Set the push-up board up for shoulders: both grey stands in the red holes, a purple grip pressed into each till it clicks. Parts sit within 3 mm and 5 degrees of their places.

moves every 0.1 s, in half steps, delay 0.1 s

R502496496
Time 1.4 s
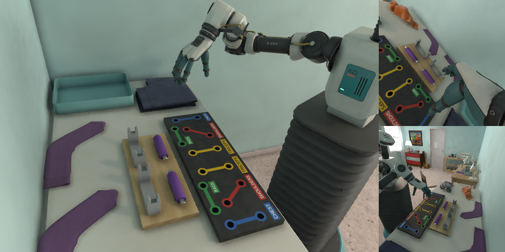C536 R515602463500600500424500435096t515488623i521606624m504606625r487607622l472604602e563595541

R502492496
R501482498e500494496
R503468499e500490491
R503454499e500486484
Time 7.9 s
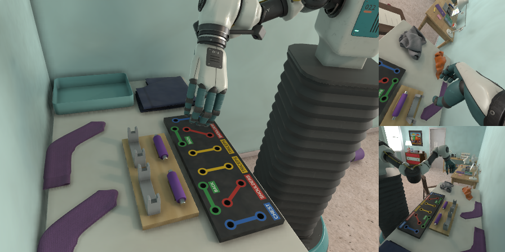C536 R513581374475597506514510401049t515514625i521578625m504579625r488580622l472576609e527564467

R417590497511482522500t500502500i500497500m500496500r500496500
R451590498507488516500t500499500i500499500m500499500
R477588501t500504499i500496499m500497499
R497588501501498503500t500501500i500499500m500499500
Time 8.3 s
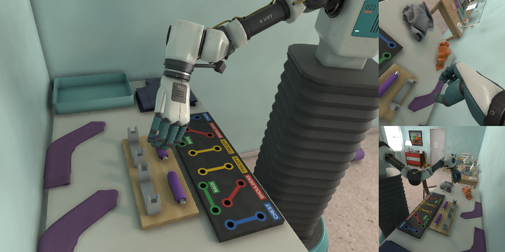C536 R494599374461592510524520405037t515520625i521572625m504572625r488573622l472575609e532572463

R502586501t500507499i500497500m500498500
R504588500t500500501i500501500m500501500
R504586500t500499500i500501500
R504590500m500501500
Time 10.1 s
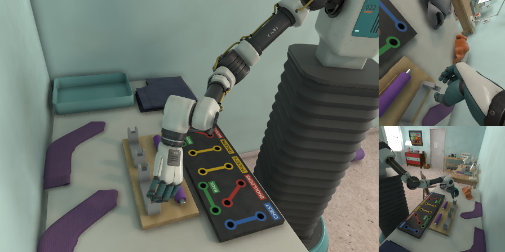C536 R494642374460591510525521405035t515522624i521571625m504572625r488572622l472575609e546589460

hold
hold
hold
R498506499
R492520498
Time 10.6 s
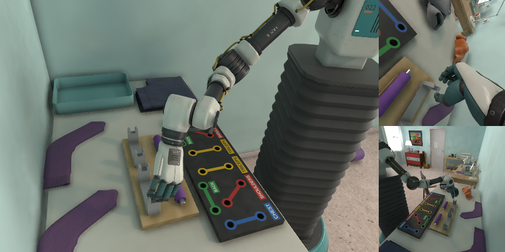C536 R494642374460591510525521405035t515522624i521571625m504572625r488572622l472575609e546589460

R489540496
R487556495t500504500i500497500m500496500r500496500l500496500
R487560495i500498500m500499500
R489552496499500502500t500504500i500496500m500496500r500495500l500495500
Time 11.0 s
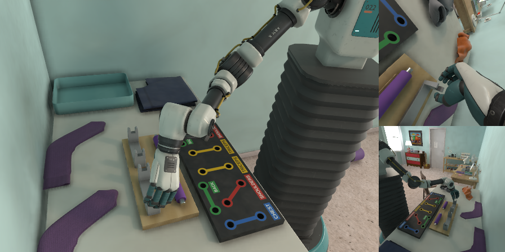C536 R491649373460591510525521405033t515523624i521570625m504571625r488571622l472574609e548589455

R494536499t500504500i500496500m500495500r500494500l500495500
R500520500t500504500i500496500r500495500l500495500
R501506503t500504500i500495500m500495500r500494500l500495500
R501500503t500504500i500495500m500495500r500494500l500495500
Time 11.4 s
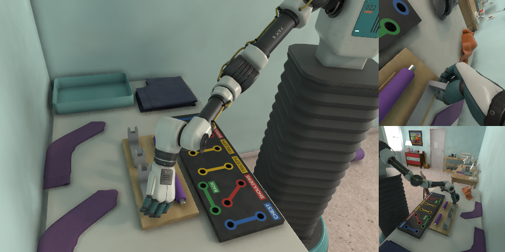C536 R489658372460591510524521405023t515528624i521566625m504565625r488564622l472567609e551589448

Rt500504500i500495500m500495500r500494500l500495500
R502496501t500504500i500495500m500495500r500494500l500495500
Rt500499500i500495500m500495500r500494500l500495500
Rt500503499i500499499m500499499r500498500
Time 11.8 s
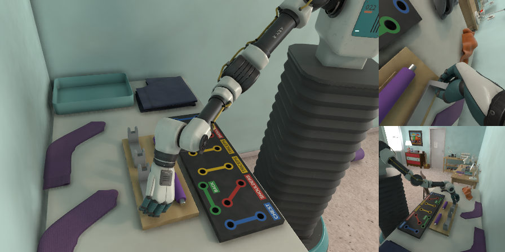C536 R489659372460591510524521405014t515531625i521560626m504560626r488557622l472561609e551588448

Rt501511497i500497499m500499499
Rt501518494i500495497m500498498
R504496502t501517494i499492497m500496498
R504488502t501516495i499490497m500494498r500499500l501499500
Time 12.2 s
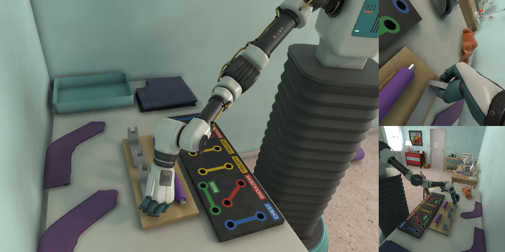C536 R489659372460591510524521405012t515533624i521560625m504560625r488555622l472557609e551588448

R504472502
R505446503
R508418502500502500500l500499500
R527410506500512500500
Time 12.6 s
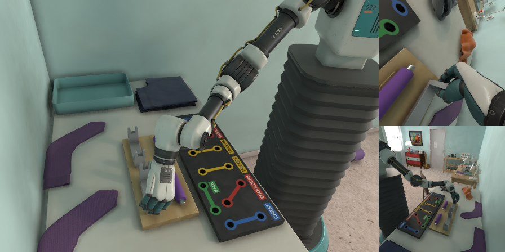C536 R489655372460591510524521405011t516533624i521559625m504559625r488554622l473557609e550589450

R554420509502528501500
R589448513503544499500
R613472515503556499500
R630490517504564500500
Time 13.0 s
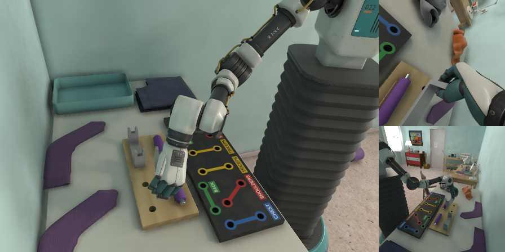C536 R498640374461591516509521403011t516533624i520559626m504559625r488554622l473556609e549592460

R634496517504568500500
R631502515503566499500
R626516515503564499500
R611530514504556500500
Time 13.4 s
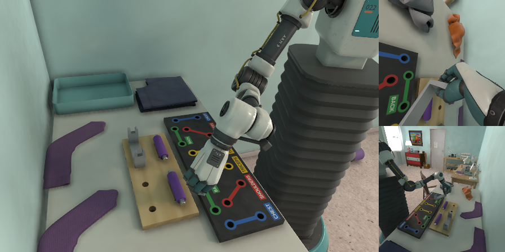C536 R524640377473591532467522408011t516533624i520560626m504559625r488554622l473556609e566604459

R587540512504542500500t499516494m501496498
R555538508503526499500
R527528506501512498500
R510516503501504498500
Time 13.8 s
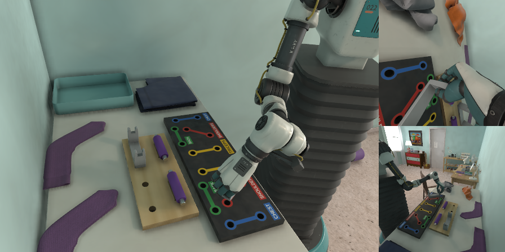C536 R542647380484590540441524423011t516534624i520560626m504559625r488554622l473556609e584609455

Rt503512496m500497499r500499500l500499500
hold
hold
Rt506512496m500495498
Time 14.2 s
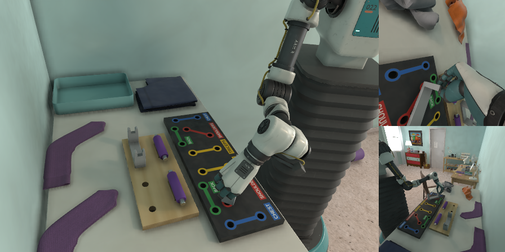C536 R543648380485590540439524424003t513538622i520554624m505558625r488553622l473555609e585609455

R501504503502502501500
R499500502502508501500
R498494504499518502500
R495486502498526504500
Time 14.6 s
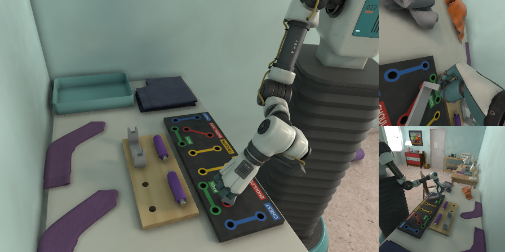C536 R543648380486590541437524426003t514538623i520554624m504557624r488553622l473555609e585609454

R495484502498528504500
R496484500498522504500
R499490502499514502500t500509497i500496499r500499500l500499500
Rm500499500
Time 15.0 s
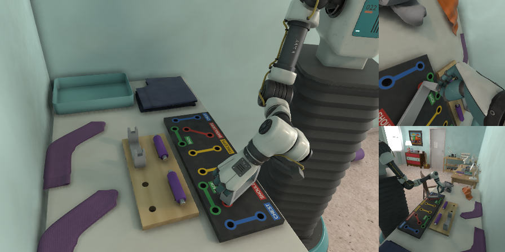C536 R541646380491590542425522437000t517543621i520554624m504554623r488553622l473555609e585608451

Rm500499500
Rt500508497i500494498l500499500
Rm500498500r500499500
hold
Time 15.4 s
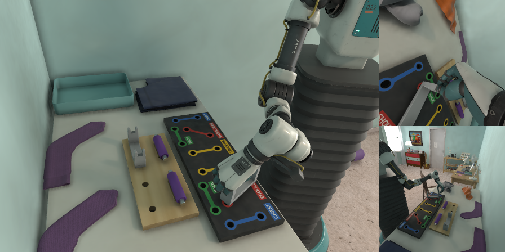C536 R541645380492590542423522439000t516544621i521554624m504554623r488552622l473554609e585608451

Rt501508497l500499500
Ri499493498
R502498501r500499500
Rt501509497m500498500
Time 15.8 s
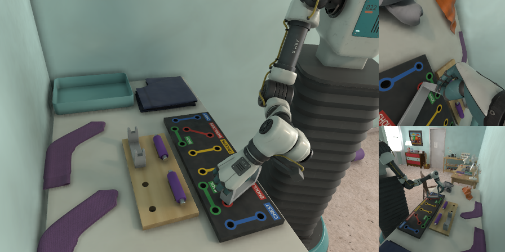C536 R541645380492590542423522439000t516544622i521554625m504552624r488551622l472553609e585608451

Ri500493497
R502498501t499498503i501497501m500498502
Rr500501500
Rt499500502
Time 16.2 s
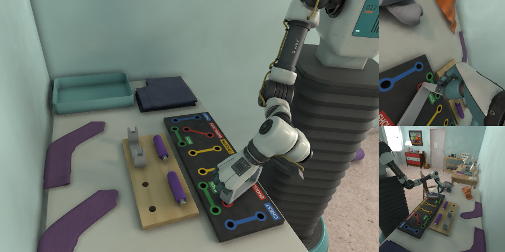C536 R541646380492590542423522439000t515542624i521553626m504551625r488550622l472552609e585608451

Rt500506498i499494498m500498499
Rt501508497
Rt501506497i499496498m500499499l500501500
Rt500497499i500505500m499507500r499507500l499508501
Rt500484500i500515501m500514500r500515500l499517501
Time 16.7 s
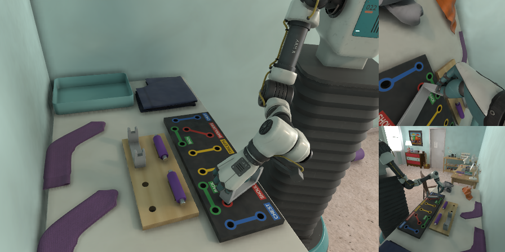C536 R541646380492590542423522439000t515542624i521552626m504550625r488551622l472553609e585608451

Rt500478500i500521500m500522500r500518500l500519500
Rm500516500
Rt500490500i500509499m500510500r500510500l501509499
hold
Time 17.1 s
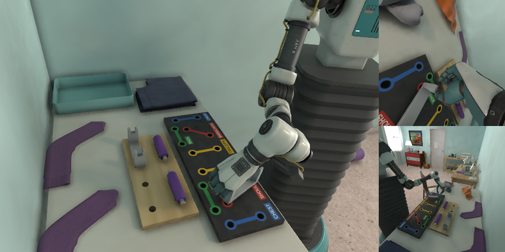C536 R541646380492590542423522439032t515523624i521571626m504570625r487569622l472572610e585608451

hold
hold
hold
hold
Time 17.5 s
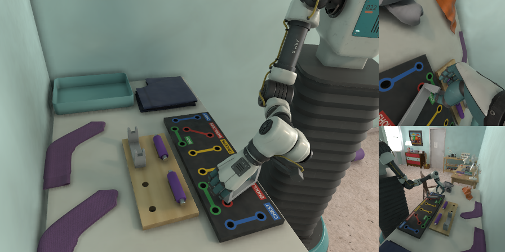C536 R541646380492590542423522439039t515520624i521574626m504574625r487574622l472577609e585608451

hold
hold
hold
hold
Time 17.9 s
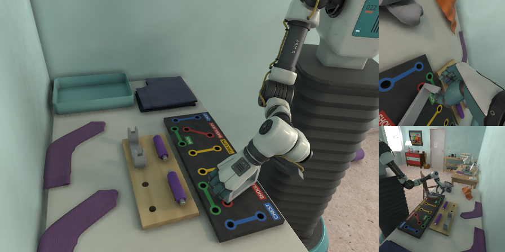C536 R541646380492590542423522439039t515520624i521574626m504574625r487574622l472577609e585608451

hold
R508496507498502499500t500503500i500498500m500498500r500498500l500497500
R512498511498504499500t500505500i500497500m500499500
R511508513498506499500t500501500i500499500l500498500
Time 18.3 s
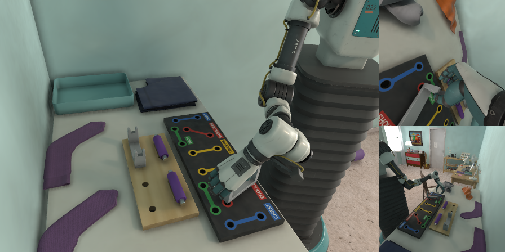C536 R542646380492591542423522440039t515520624i521573626m504574625r487574622l472576609e585608451

R507516513t500506499i500496499m500498499r500495500l500496500
R500524512t500503500i500496500m500495500
R498526508t500503500i500497500m500499500r500495500l500495500
R497520505t500502500i500497500m500497500r500495500l500496500
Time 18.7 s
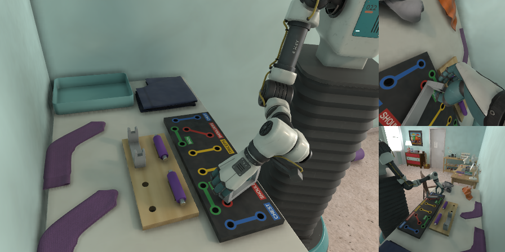C536 R543649382494591541422522441029t515526624i521569625m504571625r487569622l472571609e586609453

R500512504t500503500i500495500m500495500r500494500l500495500
R501502503499500502500m500495500r500494500l500495500
R501500503t500503500i500495500m500496500r500494500l500495500
Rt500503500i500495500m500495500r500494500l500495500
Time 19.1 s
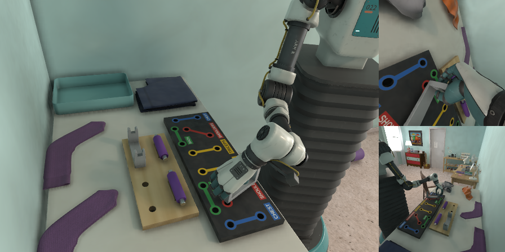C536 R542652383494591541422521442022t515528624i521564625m504566625r487563622l472566609e586609454

R502500501t500503500i500495500r500494500l500495500
Rt500503500i500495500m500495500r500494499l500495500
R502498501t500501500i500499500m500495500r500494499l500495500
Rt500499500m500495500l500495500
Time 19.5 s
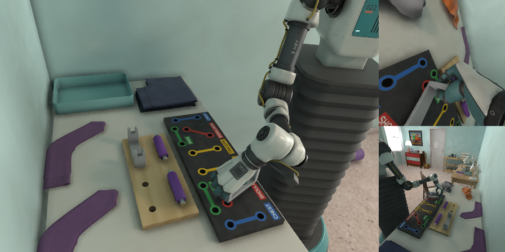C536 R542653383493591541422521442015t515530624i521559626m504561625r487555622l472559609e586609455

Rm500495500l500495500
Rt500508498i500496499m500500499r500501500l500499500
R502492501t501516496i500492498m500500499
R502484501t502521494i499490497m500498498
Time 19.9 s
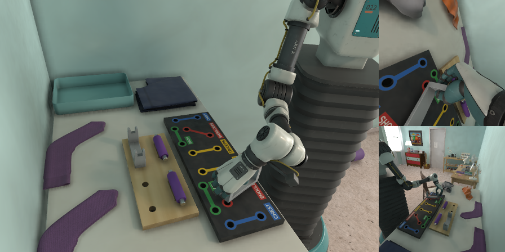C536 R542653383494591541422521441014t515529624i521558625m504557626r487552622l472554609e586609455

R503476499500496500500t501517495m500496498r501499500
R505476496501490498500t500511497i499491497l500499500
R505482491502480496500
R507488488504468497500t500513496i500489496r500499500
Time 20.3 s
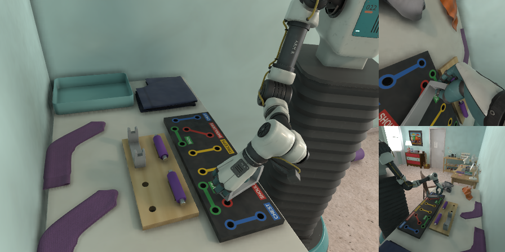C536 R542650383493591541423521439012t516532624i520559626m504558625r488553622l472555609e586609455

R507494488504466497500t500515495
R507496492504474497500t500517495i500488496m501495499
R503496495501486498500
hold
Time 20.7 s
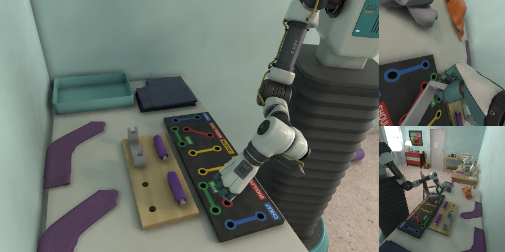C536 R543649380486590541437524426011t516532624i521558626m504558625r487553622l472554609e585609455

R502496501m500496498
hold
hold
R503500499500494500500
